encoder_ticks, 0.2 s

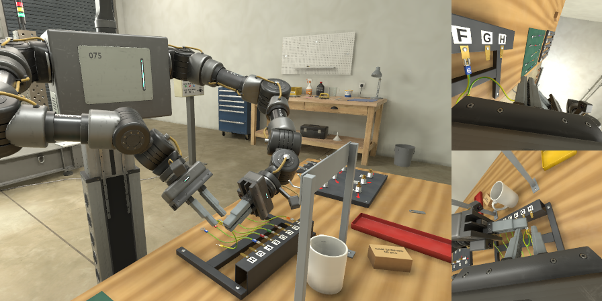R joints 73 14 -94 97 -40 -45 -32, 594 44 137, 58 42 -70, 14 -90 -42, 20. L joints 72 30 -104 72 -10 33 -28, 620 63 123, 9 -90 -43, 6 -43 90, 2. Torso joints 843. Camera 1073 -287 457, -77 58 -27, 60 80 0
2879,2212,983,3150,1593,1539,1686,20,2871,2388,862,2865,1929,2424,1733,2,843

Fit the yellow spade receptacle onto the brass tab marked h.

2868,2205,973,3137,1618,1536,1667,20,2871,2388,862,2865,1929,2424,1734,0,843
